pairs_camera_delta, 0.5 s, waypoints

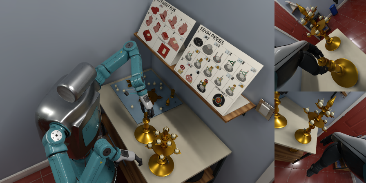R -47 371 1182, 0 71 71, 99 -9 8, 96, tips 15 -12 123, 21 106 124, 4 106 125. L 57 139 1446, 0 70 71, -64 -55 54, 35, tips 15 -22 124, 24 -72 125, 6 -71 125. Base. Camera 1347, -1 -71 -71

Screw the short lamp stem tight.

R: position x=+0 y=+0 z=+0 | L: position x=+1 y=+0 z=-1 rotation rx=-0.6 ry=-34.8 rz=-35.6 grip=-1 thumb thumb_x=+0 thumb_y=+0 thumb_z=+0 index index_x=+0 index_y=+0 index_z=+0 middle middle_x=+0 middle_y=+0 middle_z=+0 | base forward=+0 left=+0 turn_left=+0.0
